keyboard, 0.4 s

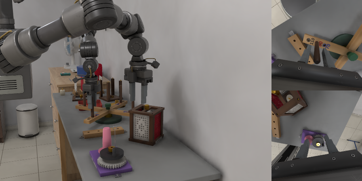R 10 291 1099, 0 100 0, 73 0 -69, 48. L -225 413 1436, 0 100 0, 32 0 95, 36. Base. Camera 541, 0 23 97, 100 0 0

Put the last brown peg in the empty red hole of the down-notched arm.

L> a1 r57 s1
